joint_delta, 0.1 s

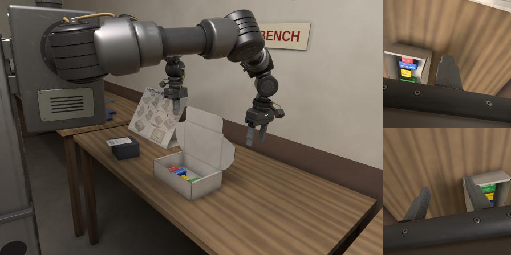R joints 100 10 -127 58 -61 30 43, 661 -194 233, -1 7 -100, -99 -16 0, 62. L joints 104 29 -125 87 -59 15 67, 586 269 232, 1 -7 -100, 99 16 0, 0. Torso joints 840. Base. Camera -41 -848 583, 51 80 -32, 85 -53 4

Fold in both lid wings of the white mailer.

R494499499496503498499500 L495499500497503497499501 B500500500
